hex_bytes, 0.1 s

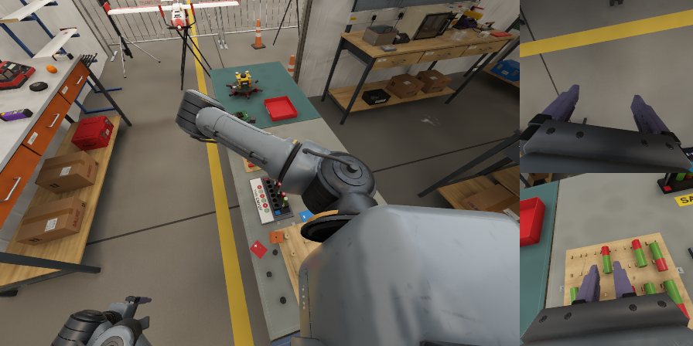R -3 653 662, 68 71 18, 26 0 -97, 27. L -375 696 -71, 0 100 0, -8 0 -100, 94. Base. Head -85 55. Camera 716, 0 82 57, 100 0 0

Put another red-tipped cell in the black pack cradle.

7C37FB877800800800B6F800800800800800800000800800800800800
